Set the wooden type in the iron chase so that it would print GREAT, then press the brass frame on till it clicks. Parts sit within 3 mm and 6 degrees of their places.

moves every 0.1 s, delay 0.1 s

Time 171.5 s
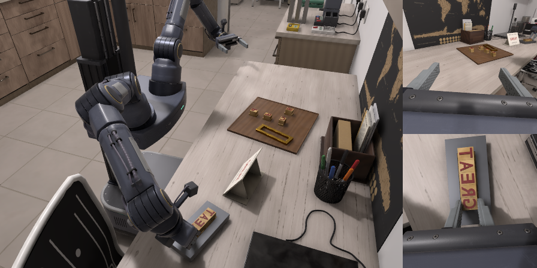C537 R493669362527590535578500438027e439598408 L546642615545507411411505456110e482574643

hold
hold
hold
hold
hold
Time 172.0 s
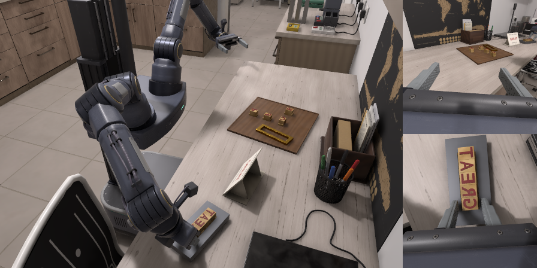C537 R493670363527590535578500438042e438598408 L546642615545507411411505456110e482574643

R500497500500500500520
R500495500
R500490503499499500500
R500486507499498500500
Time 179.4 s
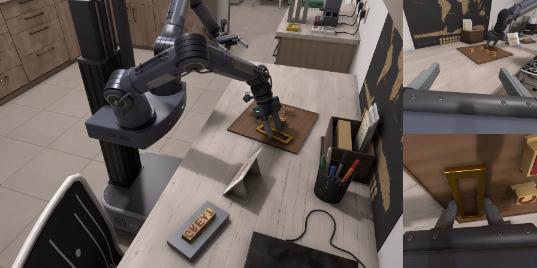C537 R572671476535588467568501573050e494583456 L546642615545507411411505456110e482574643

R495478496500502500500
R491470491500505500500
R486464486500508499500
R478462478500512499500
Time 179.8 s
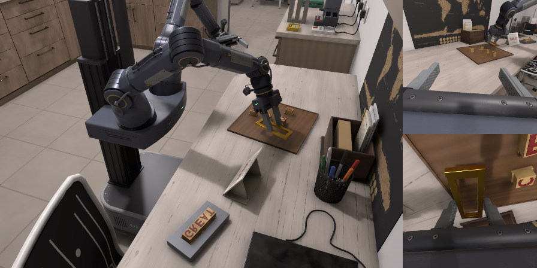C537 R568660472533588465573500569050e488576454 L546642615545507411411505456110e482574643

R471464471500515500500e473480488
R465466464500517500500
R461471461500517500500
R459474459500518500500
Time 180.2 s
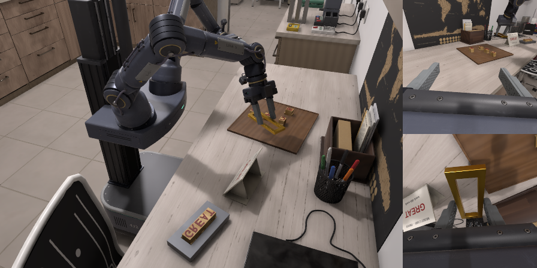C537 R554646458524588459587500550050e475567449 L546642615545507411411505456110e482574643

R458476456500519500500
R458480456500519501500
R458482454500519501500
R459486453500518500500
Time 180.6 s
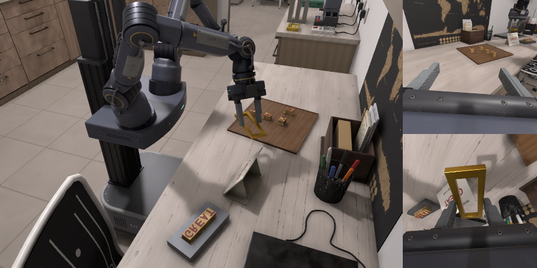C537 R534636437510588454598500520050e459559446 L546642615545507411411505456110e482574643

R460489451500518500500
R463494452500518500500
R464498449499519500500
R468505449499518500500
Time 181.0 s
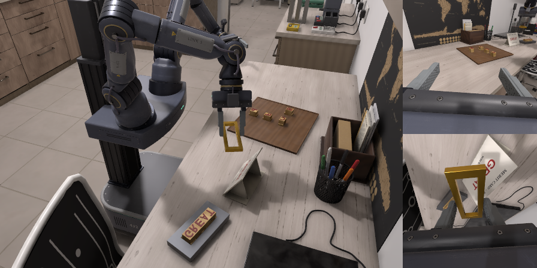C537 R521635419498588453600500497050e448556445 L546642615545507411411505456110e482574643

R470510447500518500500
R474516448500518500500e500509486
R476520449500518500500
R479524450499518500500
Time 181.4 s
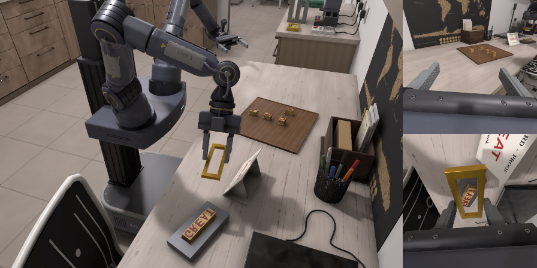C537 R509641396485588455595500469050e447560440 L546642615545507411411505456110e482574643

R481528452499518500500
R484531457500516500500
R486531462500515500500
R489527471499513500500
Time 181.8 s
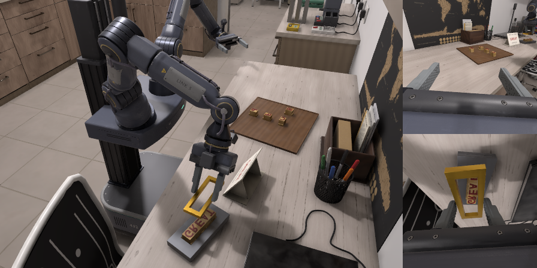C537 R502655376474588460584501446050e454569431 L546642615545507411411505456110e482574643

R492520480499509500500
R495512488500506500500
R498506495500503499500
R499502499
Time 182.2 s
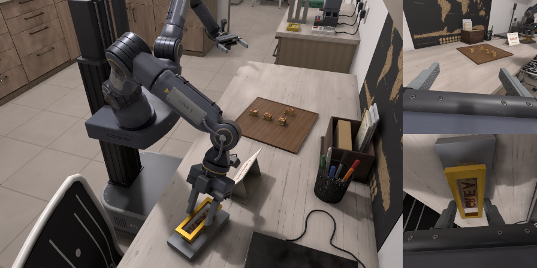C537 R499662370470588463578500438050e457574427 L546642615545507411411505456110e482574643

hold
hold
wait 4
R500500500501500499500
R499502500501500498500
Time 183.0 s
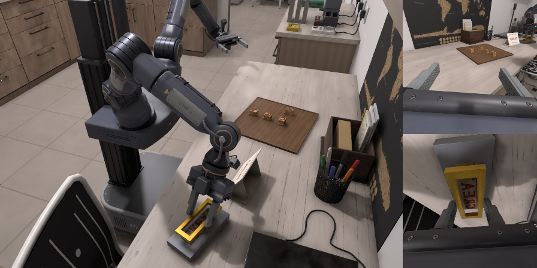C537 R500663370471589464578500438050e457574427 L546642615545507411411505456110e482574643

R499503500501500499500
R499503501
R500504501
R499504500
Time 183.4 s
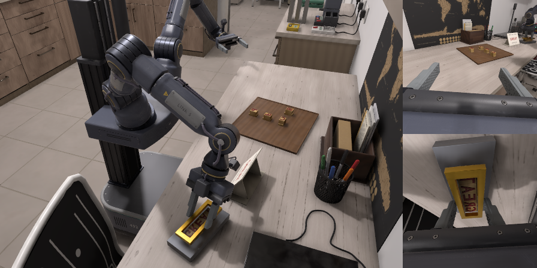C537 R500665370472589464578500438050e457575426 L546642615545507411411505456110e482574643

R499505500
R499505500
R499505500
R499504500
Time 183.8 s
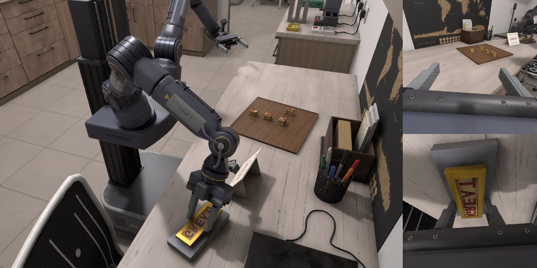C537 R499667370472589464578500438050e458576426 L546642615545507411411505456110e482574643

R499503501
R499501501
hold
hold
R499502500
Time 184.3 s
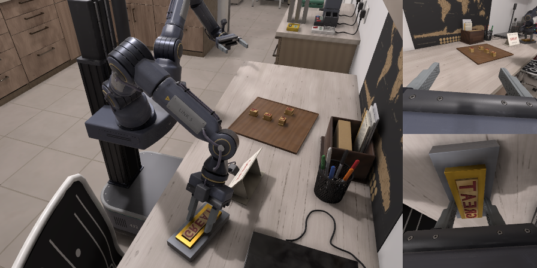C537 R499668370472589464578500438050e458576426 L546642615545507411411505456110e482574643

R499504500
R499506500
R499509499
R499512499
